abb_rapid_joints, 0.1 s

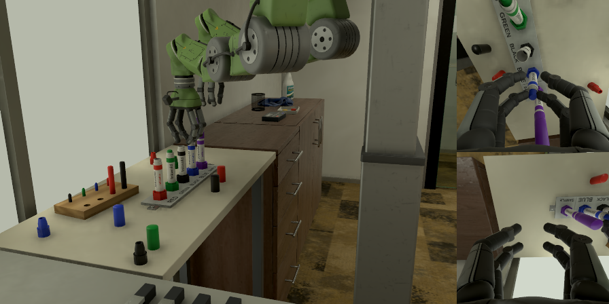R joints 26 -21 85 51 114 155 -2, 442 -372 205, 0 0 -100, 0 100 0, 35, tips 18 -26 147, 18 26 146, -18 26 146, -18 -26 146. L joints -45 8 60 31 43 -124 -107, 438 -153 125, 0 1 -100, 97 -26 0, 23, tips 19 20 147, 18 -20 147, -18 -13 145, -18 14 144. Torso joints 791. Base. Camera -81 947 398, 32 -91 -25, -94 -33 -2
T_ROB_R: MoveAbsJ [25.7,-20.7,85.1,51.0,114.0,155.0,-1.7], vmax, fine, tool0;
T_ROB_R: g_MoveTo 35.2;
T_ROB_R: Set_thumb [18.4,-25.7,146.6];
T_ROB_R: Set_index [18.4,25.6,146.4];
T_ROB_R: Set_middle [-18.4,25.6,146.4];
T_ROB_R: Set_ring [-18.4,-25.6,146.4];
T_ROB_L: MoveAbsJ [-44.6,7.9,60.5,31.3,43.1,-124.1,-106.9], vmax, fine, tool0;
T_ROB_L: g_MoveTo 23.3;
T_ROB_L: Set_thumb [18.6,19.7,146.7];
T_ROB_L: Set_index [18.4,-19.5,146.7];
T_ROB_L: Set_middle [-18.4,-13.3,144.7];
T_ROB_L: Set_ring [-18.4,13.6,144.2];
Set_torso [790.7];
Set_base [0.0,0.0,0.0];

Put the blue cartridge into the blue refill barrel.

T_ROB_R: g_MoveTo 35.7;
T_ROB_R: Set_thumb [18.4,-25.6,147.1];
T_ROB_R: Set_index [18.4,26.4,147.1];
T_ROB_R: Set_middle [-18.4,26.4,147.1];
T_ROB_R: Set_ring [-18.4,-26.4,147.1];
T_ROB_L: MoveAbsJ [-44.6,7.7,60.3,31.5,42.9,-123.7,-107.2], vmax, fine, tool0;
T_ROB_L: Set_thumb [18.6,19.6,146.7];
T_ROB_L: Set_index [18.4,-19.4,146.7];
T_ROB_L: Set_middle [-18.4,-9.2,143.4];
T_ROB_L: Set_ring [-18.4,9.6,142.9];
Set_base [0.2,-0.1,0.0];
